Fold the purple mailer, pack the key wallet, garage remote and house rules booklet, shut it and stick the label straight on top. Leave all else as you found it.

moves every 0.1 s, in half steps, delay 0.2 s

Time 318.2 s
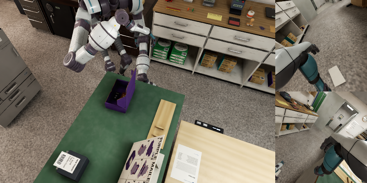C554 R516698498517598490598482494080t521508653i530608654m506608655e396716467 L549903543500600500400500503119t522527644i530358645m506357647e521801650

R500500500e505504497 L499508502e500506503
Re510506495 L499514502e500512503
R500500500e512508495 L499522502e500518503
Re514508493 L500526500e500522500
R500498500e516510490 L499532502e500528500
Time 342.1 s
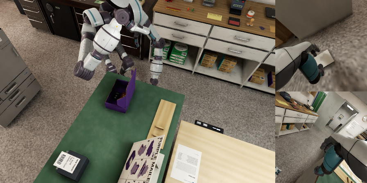C554 R516698498517598490598482494080t521508653i530608654m506608655e411727458 L552958555500600500505500600072t524455633i533356646m506371647e564813648

Li500497499m500496501
Li500497499m500496501
Li500497498m500496501
Li500496498m500496501
Lm500496501
Lm500496501
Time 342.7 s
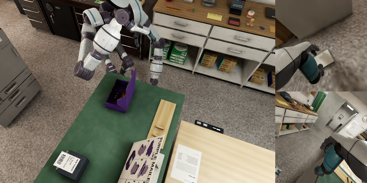C554 R516698498517598490598482494080t521508653i530608654m506608655e411727458 L552958555500600500505500600078t524455633i533351644m506363649e564813648

Lm500495500
Lm500495500
Lm500495500
Lm500496500
